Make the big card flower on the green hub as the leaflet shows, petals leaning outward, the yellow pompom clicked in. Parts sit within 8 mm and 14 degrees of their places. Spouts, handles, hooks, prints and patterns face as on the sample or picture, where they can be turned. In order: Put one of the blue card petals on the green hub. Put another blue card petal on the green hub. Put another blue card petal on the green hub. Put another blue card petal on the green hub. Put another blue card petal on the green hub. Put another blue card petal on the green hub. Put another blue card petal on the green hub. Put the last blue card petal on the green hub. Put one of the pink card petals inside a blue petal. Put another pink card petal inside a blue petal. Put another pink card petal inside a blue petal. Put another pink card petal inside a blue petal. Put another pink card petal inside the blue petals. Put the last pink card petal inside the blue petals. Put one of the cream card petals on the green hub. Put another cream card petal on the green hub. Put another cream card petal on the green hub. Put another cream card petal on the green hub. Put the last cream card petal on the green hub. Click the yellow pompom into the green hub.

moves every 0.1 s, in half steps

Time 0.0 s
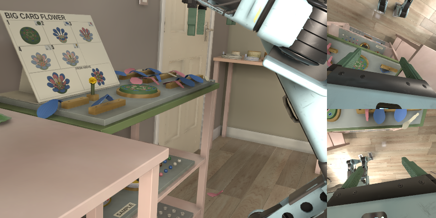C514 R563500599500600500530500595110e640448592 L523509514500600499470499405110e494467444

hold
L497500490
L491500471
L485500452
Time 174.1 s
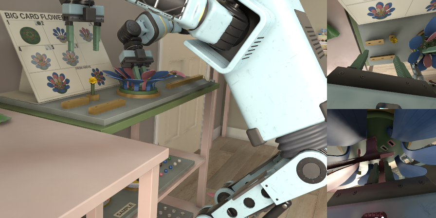C514 R484556556530581450585500552016e524500634 L441525516501600499576500565071e463475443

R500512500
hold
R500504500
R500504500500500500497
R500502500500500500497
R500500500500500500497
R500500500500500500497
R500500500500500500497
R500500500500500500497
R500500500502500500497
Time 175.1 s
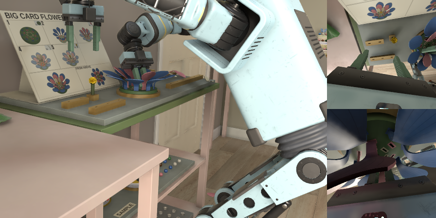C514 R484557556531581450585500553016e524501634 L441525516501600499576500565071e463475443

R500500500502500500497
R500500500500500500497
R500500500500500500497
R500500500500500500497
R500500500500500500497
R500500500500500500509
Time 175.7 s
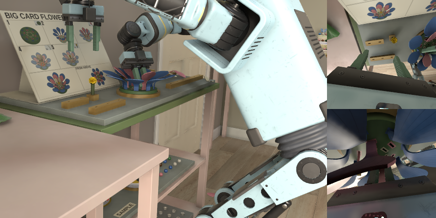C514 R484557556531581450585500553016e524501634 L441525516501600499576500565071e463475443

hold
hold
hold
R500498500
R495490506
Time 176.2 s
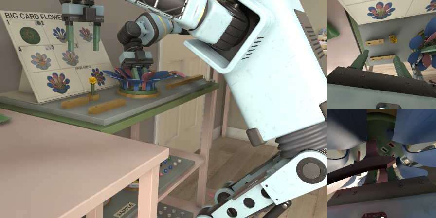C514 R484557556531581450585500552025e524501634 L441525516501600499576500565071e463475443

R491478513
R486466523
R483456528e505474507
R482452536503498506500e511460511
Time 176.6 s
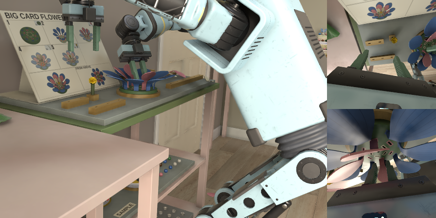C514 R482551560531581450585500552025e525497635 L441526516501600499576500565071e463475443

R487454547509494515539e518458520
R500464562514492524500e536458540
R516476580519492530500e551458553
R529484591521492532500e566462565
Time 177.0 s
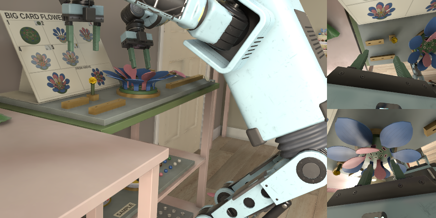C514 R481542574518590460582509557057e532488643 L440525516501600499576500565071e463475443

R536494598519490530500e574472566
R540498601519490528500e584474565
R544502601521490528500e588478559
R548504597521488526500
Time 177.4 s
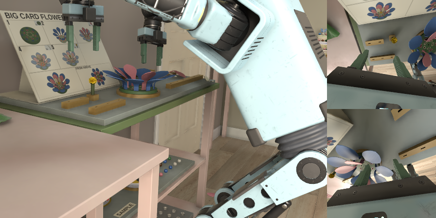C514 R490541596499597475574517565064e551482657 L441525516501600499576500565071e463475443

R548508597521488526500
R548510597521490526500
R548510597523490527500e609508539
R549510595524490525500e611512531
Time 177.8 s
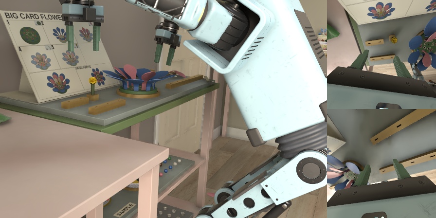C514 R501543617481598491564520574064e574483667 L441526516501600499576500565071e463475443

R549510595524490525500e614524524
R551514596524492523500e617534516
R551516596524492523500e620542506
R549516593524492523500e623544496
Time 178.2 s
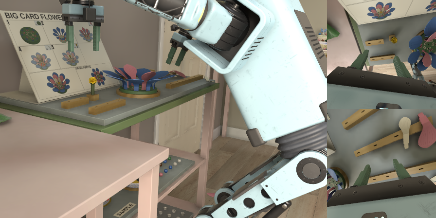C514 R512546638463593506555517581064e600491671 L441526516501600499576500565071e463475443

R549518589524492521500
R546516581524492519500
R543518575522494516500
R536518566520494516500
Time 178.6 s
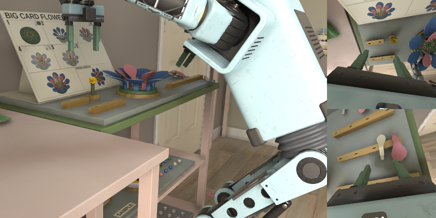C514 R522550656450584519548510587064e624500666 L441525516501600499576500565071e463475443

R529516555519494514500
R522514540515496512500
R515512530513498509500
R508510519509498509500
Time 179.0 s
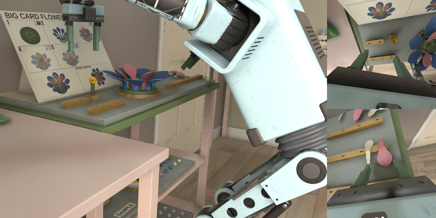C514 R527553666441577526545503589064e636504661 L441525516501600499576500565071e463475443

R505508513507498507500
R503504506
hold
R500500500
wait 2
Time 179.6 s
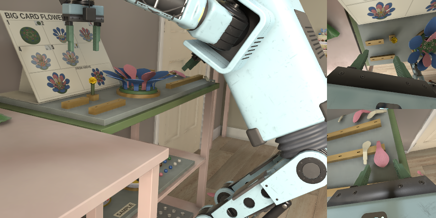C514 R528554667439574528544502590064e638505659 L441525516501600499576500565071e463475443

R489510505
R479520508500500498500
R477526510
R481524508
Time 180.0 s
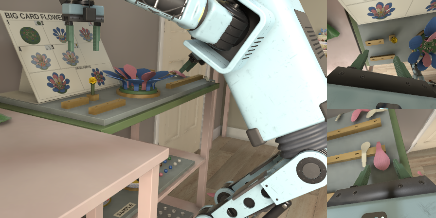C514 R524558669440574528544501590064e633504662 L441526516501600499576500565071e463475443

R485518507 L500500500
R487516505
R489512505
R494508503
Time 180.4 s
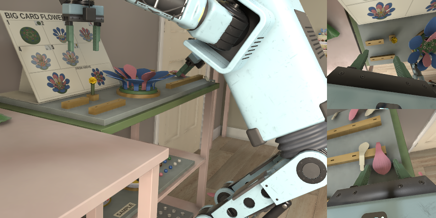C514 R522561670440574528544501590064e629503664 L441526516501600499576500565071e463475443

R496504502
hold
hold
R500500500500500500497
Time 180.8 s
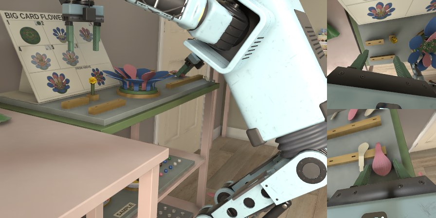C514 R521562670440574528544501590064e629503664 L441526516501600499576500565071e463475443

R500500500500500500497
R500500500500500500497
hold
R500500500500500500497
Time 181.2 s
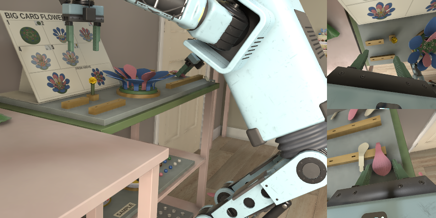C514 R521562670440574528544501590058e629503664 L441526516501600499576500565071e463475443

hold
R500500500500500500497
hold
R500500500500500500497
hold
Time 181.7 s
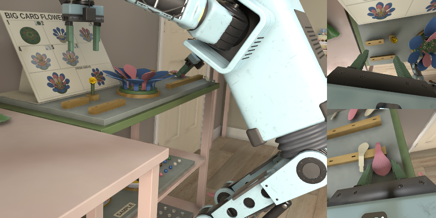C514 R521562670440574528544501590051e629503664 L441526516501600499576500565071e463475443

R500498500500500500497
R500492500500500500497
R500486500500500500497
R500478500500500500497
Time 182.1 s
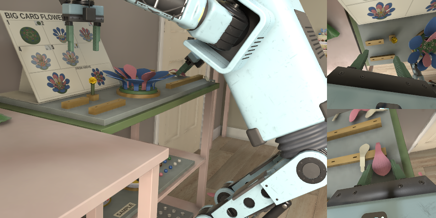C514 R521560670440574528544501590051e629503664 L441526516501600499576500565071e463475443

R500472500500500498497
R500470500500500500497
R500472500500500500497
R500476500500500500497
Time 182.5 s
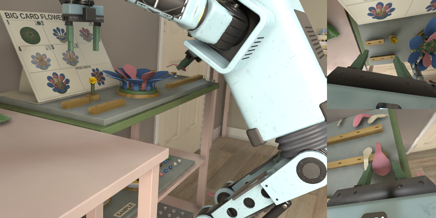C514 R521553670440575528544501590051e630503664 L441526516501600499576500565071e463475443

R502480500500500500497
R500488500500500500497
R500496500500500500497
R500500500500500500497
R500502500500500500497
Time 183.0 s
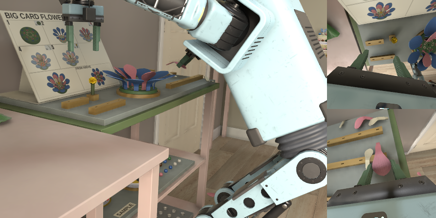C514 R521551670440575528544501590051e631502663 L441526516501600499576500565071e463475443

R500502500500500500497
R500500500500500500497
R500500500500500500497
R500500500500500500497
R500500498500500498497
R497492488501500494497
R494484475499496488500
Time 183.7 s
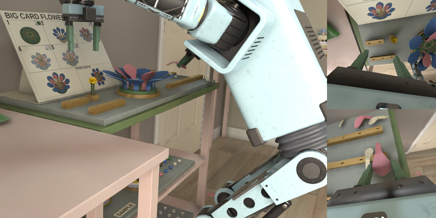C514 R521551669441576528544500590051e629502664 L441525516501600499576500565071e463475443

R490476457500494482500
R484472438500494478497
R480470422499494474500e415458526 Le500500500
R477470411499492474500
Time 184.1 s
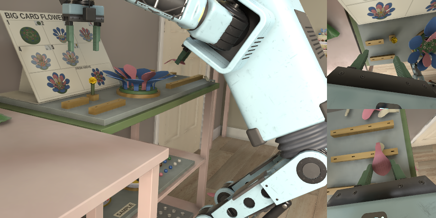C514 R518545656453584525539494592051e616497669 L441525516501600499576500565071e463475443

R475468407499490474497
R476472403497490472497
R476472401497492474497e378434492
R474474401497492474500
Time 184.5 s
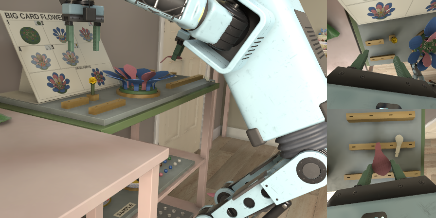C514 R512538635469593522531488594051e591484670 L441526516501600499576500565071e463475443

R476476401495490473500
R476478399495488473500
R474480399495488473500e388458450
R474480399495490473500e393460441
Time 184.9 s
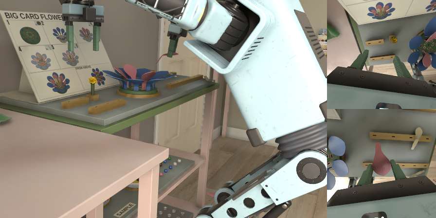C514 R507533614488598517521486597051e565473661 L441526516501600499576500565071e463475443

R476482399493490473500e400472436
R476484399493490473500
R476488399491488473500
R476488399491488473500
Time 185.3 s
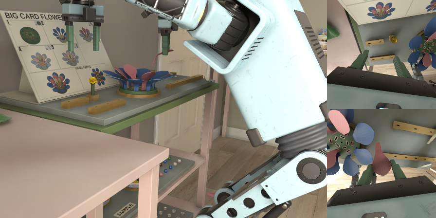C514 R501529591507599512510488599051e543469646 L441526516501600499576500565071e463475443

R476494403491488473500e422506422
R477500409491490473500e429514422
R482508422490490475500e441524432
R486516436490490477500e455530447
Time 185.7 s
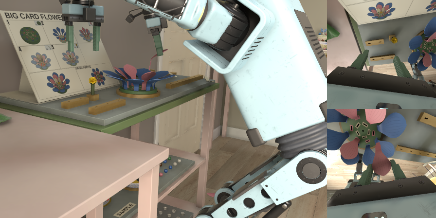C514 R497529571527596506500493600051e528472630 L440526516501600499576500565071e463475443

R492522457490492481500
R496528476492494483500
R499532490
R500536498498498496500
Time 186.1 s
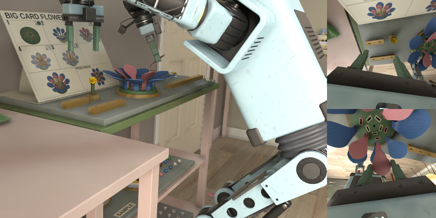C514 R495535565538592503495499600051e522479624 L440526516501600499576500565071e463475443

R502530500
R500522500
R500512502
R500506502
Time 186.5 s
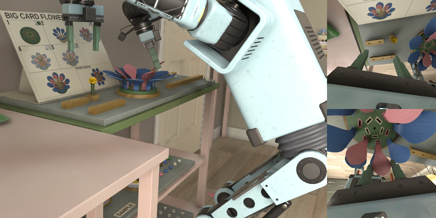C514 R496540565539592503494500600051e521482624 L441526516501600499576500565071e463475443

hold
hold
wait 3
R500502500
R500504498
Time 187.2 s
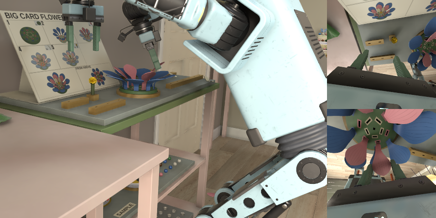C514 R495541565539592503494500600051e521482624 L441526516501600499576500565071e463475443

R502506498
R500506500
R500508502
R500508500
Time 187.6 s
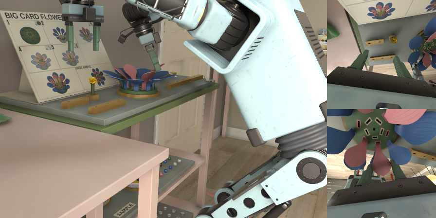C514 R496542565539592503494500600051e521483624 L441526516501600499576500565071e463475443

R500510500500502502500
R502510500
R502512500500500504500
R502512500500500504497e502496502
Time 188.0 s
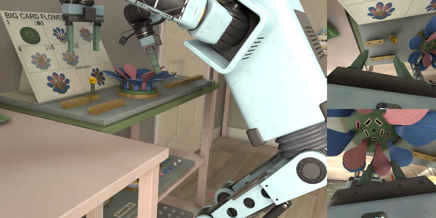C514 R496544565537593502495500600051e521484625 L441525516501600499576500565071e463475443

R500514500500500502497
R500514500500500500497
R500510500500500500497
R500506500500500500497
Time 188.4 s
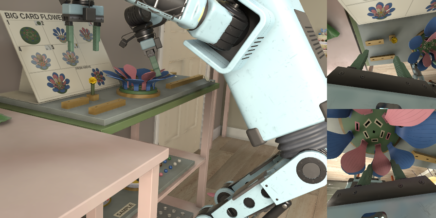C514 R496546565536593502495500600051e521484625 L441526516501600499576500565071e463475443

R500504500500500500497
hold
R498502500
R498500500
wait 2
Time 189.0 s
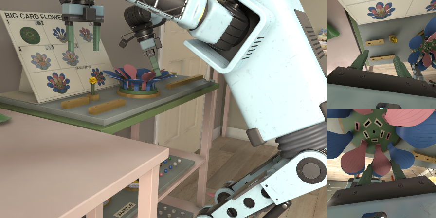C514 R496547565537593502495500600051e521484625 L441526516501600499576500565071e463475443

R500500500500500500510
R500500500500500500509
hold
hold
R498492500
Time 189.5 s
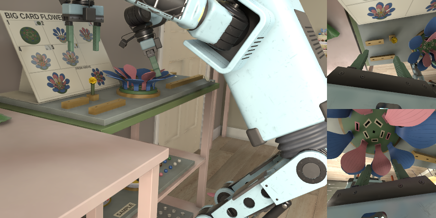C514 R496547565537593502495500600060e521484625 L441526516501600499576500565071e463475443

R496482500
R494468499500498500500
R492458503502494500500
R486456517504486500504
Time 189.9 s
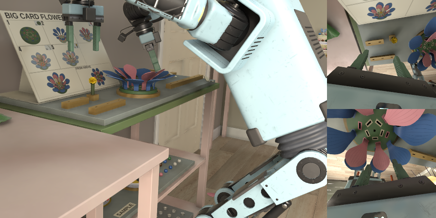C514 R495540565536593503493499600060e521481624 L441526516501600499576500565071e463475443

R480462536504476500500
R474474562506468501500e509482507
R465484585508466501500e515474512
R462494599508464499500e517468512
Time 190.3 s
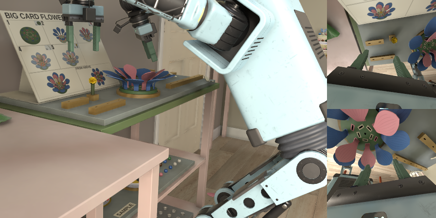C514 R490534575535593513475496597064e523477625 L441526516501600499576500565071e463475443

R463500605508464499500e519466512
R463506607508466497500e517478514
R463512607509468495500
R463514605509468495500
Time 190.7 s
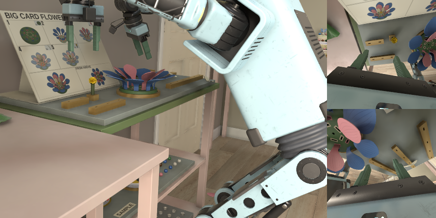C514 R481534601531590529448491585064e526473628 L441525516501600499576500565071e463475443

R465518605509468493500
R467518605511468493500
R467522605511468493500e501512510
R465524603509470491500
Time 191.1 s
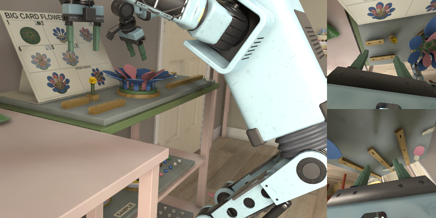C514 R474539624528586542429489570064e527477632 L441526516501600499576500565071e463475443

R465522603509470491500
R466526601509470491500
R466528599511472489500
R468528593511474489500
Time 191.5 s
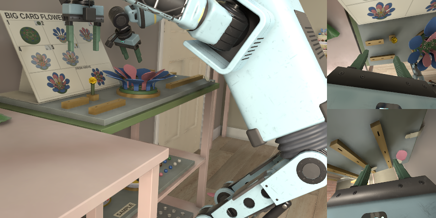C514 R467544647526580554415492552064e526483633 L441525516501600499576500565071e463475443

R471528586509476489500
R474528576507480491500
R477528564507482491500
R481524552507482491500
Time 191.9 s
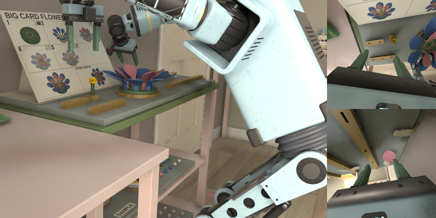C514 R461549664524575562408497539064e524491632 L441525516501600499576500565071e463475443

R484522541507484493500
R487518529507488495500
R490514517505490494500
R495506510502494496500
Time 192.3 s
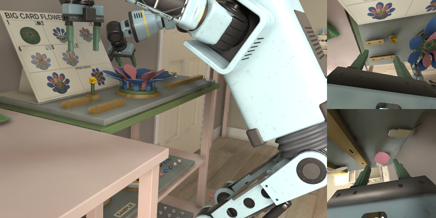C514 R459553671521571567404501529064e522496629 L441526516501600499576500565071e463475443

R500504504
R500502500500498500500
hold
hold
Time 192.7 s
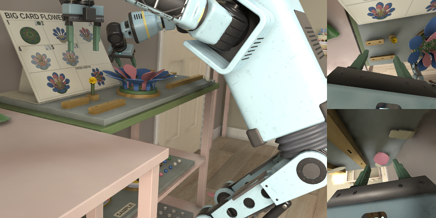C514 R459553671521571568404502528064e522496630 L441526516501600499576500565071e463475443

hold
R503510510502500502500
R508520521502498502500
R510524525502498502500
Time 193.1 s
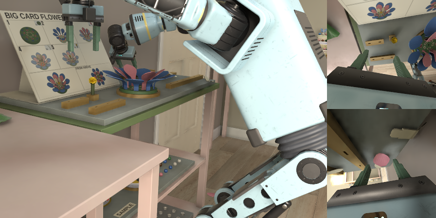C514 R460556674520570569404501527064e523497631 L441526516501600499576500565071e463475443

R506520521
R504518517
R505516515
R503512512e505516507
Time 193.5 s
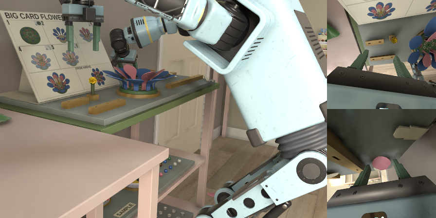C514 R461560678519570569404500527064e524499633 L440526516501600499576500565071e463475443

R501508508e503518506
hold
hold
R500498500
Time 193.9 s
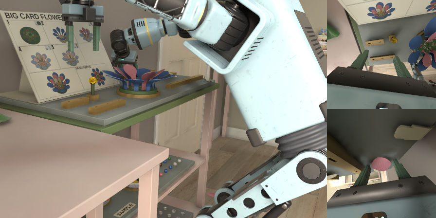C514 R461561679519570569404500527064e524502634 L441526516501600499576500565071e463475443

R500500500500500500497
R500500502500500500497
R500500500500500500497
R500500500500500500497
